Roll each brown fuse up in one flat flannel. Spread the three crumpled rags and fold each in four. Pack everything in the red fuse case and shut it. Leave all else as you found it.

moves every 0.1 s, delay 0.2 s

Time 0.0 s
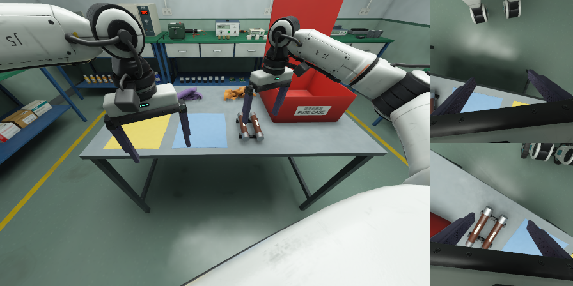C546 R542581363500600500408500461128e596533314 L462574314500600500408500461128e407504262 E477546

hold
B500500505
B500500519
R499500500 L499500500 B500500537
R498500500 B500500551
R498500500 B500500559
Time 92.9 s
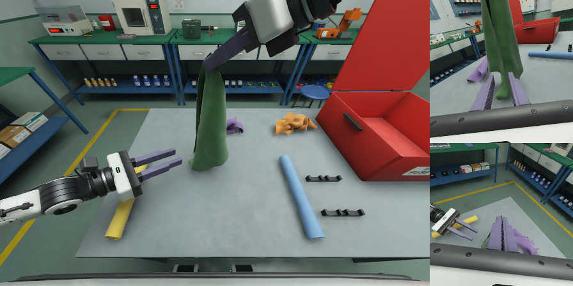C548 R494527333437559550562500578002e595472255 L469590319577524559560504420034e362552232 E500548

R502499503501507501500 L508500500501492495496
R502499502501507501500 L509500500500492495500
R501499502501506501500e488489489 L508500500500493496500e520535480
R501500501501504500500 Le513519489
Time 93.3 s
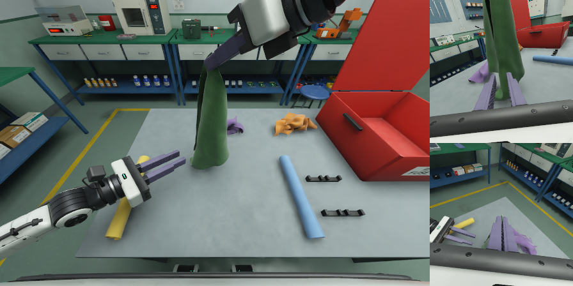C548 R495526334441558556569500573002e591467250 L472590319572519567568501426026e370571221 E500548

hold
hold
hold
hold
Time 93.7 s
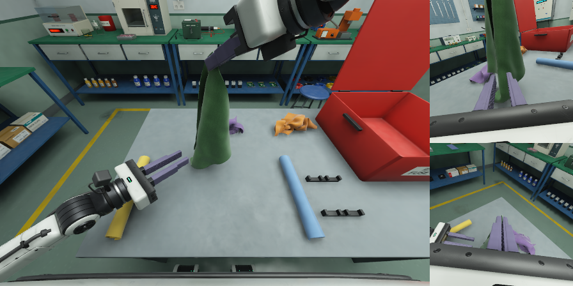C548 R495526334443557559571499570002e588465248 L473590319570518569570500429026e373576218 E500548

hold
hold
hold
hold
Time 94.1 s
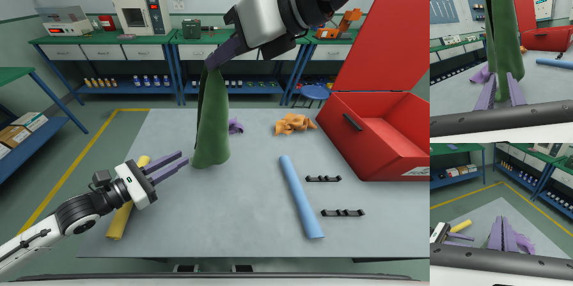C548 R495526334443557559571499570002e588465248 L473590319570518569570500429026e373576218 E500548

hold
hold
hold
hold
hold
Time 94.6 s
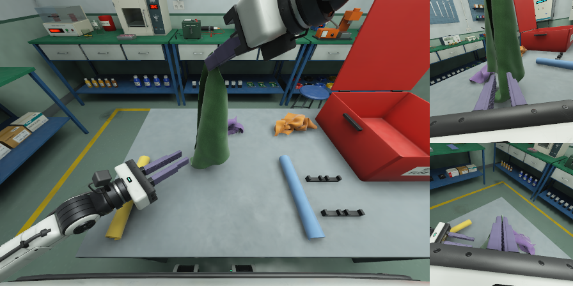C548 R495526334443557559571499570002e588465248 L473590319570518569570500429026e373575218 E500548

hold
hold
hold
hold
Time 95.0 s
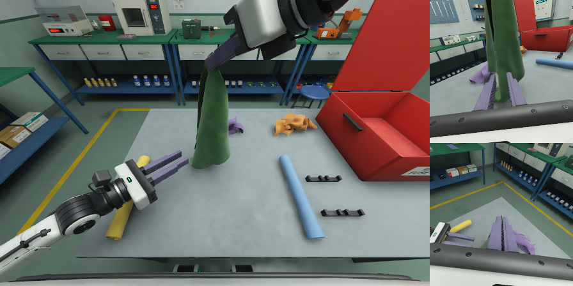C548 R495526334443557559571499570002e588465248 L473590319570518569570500429026e373575218 E500548

L503499506e501503508
L506499513e502505517
L507500518e503505522
L507501519e503504523
L507500518e503503522
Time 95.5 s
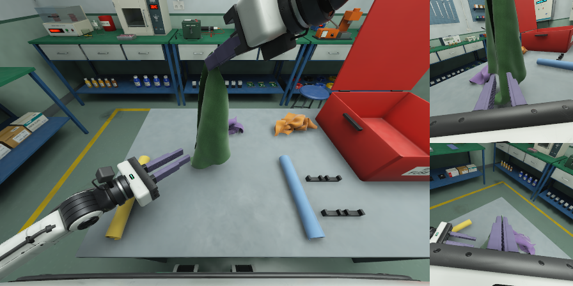C548 R495526334443557559571499570002e588465248 L475590322570518569570500429026e374577225 E500548

L507499516e503503520
L507500512e504503516
L507501509e504503512
L507501508e505503511
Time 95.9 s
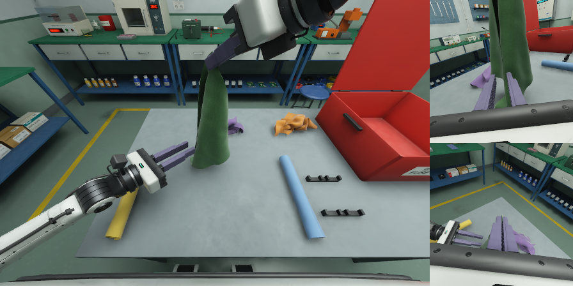C548 R495526334443557559571499570002e588465248 L478589330570517569570500429026e375579233 E500548

L508502507e505504510
L507502506e505504509
L506502505e504503508
L505502505e503502507
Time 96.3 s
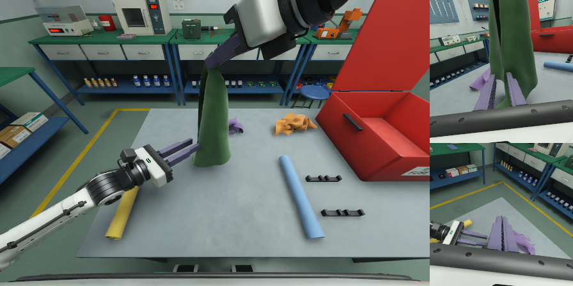C548 R495526334443557559571499570002e588465248 L481590333570518569570500429026e378580238 E500548

L504502504e502501506
Le501500503
hold
L500500500
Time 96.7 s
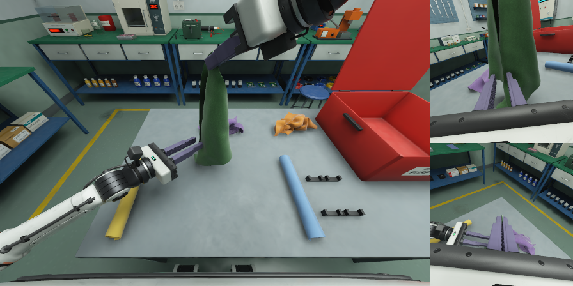C548 R495526334443557559571499570002e588465248 L483591335570518569570500429026e379581240 E500548

hold
hold
hold
hold
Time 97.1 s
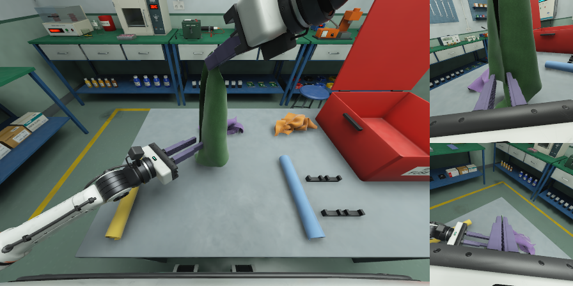C548 R495526334443557559571499570002e588465248 L483591335570518569570500429026e379581240 E500548

hold
hold
hold
hold
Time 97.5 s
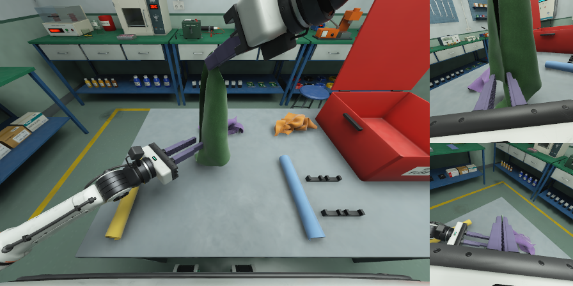C548 R495526334443557559571499570002e588465248 L483591335570518569570500429026e379581240 E500548

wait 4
L500500502
L500500505e499497506
L500501507e499496508
L499502507e499496507
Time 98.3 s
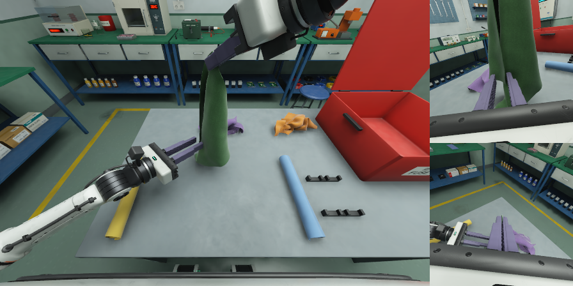C548 R495526334443557559571499570002e588465248 L483591336570518569570500429026e379580241 E500548

L499500506e500497506
L500500505e500499505
Le500499503
hold
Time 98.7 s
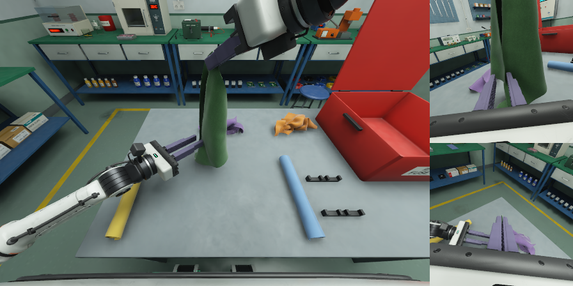C548 R495526334443557559571499570002e588465248 L483591339570518569570500429026e378579244 E500548

L500500500
hold
hold
L500500500
